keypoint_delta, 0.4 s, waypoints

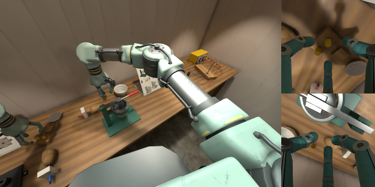R -199 432 423, 5 100 3, -86 6 -51, 24, tips 0 -30 146, 13 8 146, -13 7 147. L -604 591 245, 0 100 0, -100 0 9, 58, tips 0 37 147, 32 -18 147, -32 -19 147. Base. Head -17 45. Camera 680, 0 71 70, 100 0 0

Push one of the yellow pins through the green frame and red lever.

R495502487492503489472497515t500501500i501501501m501500500 L500501499495499501504500500t500500500i500500500m501500500 B500500500
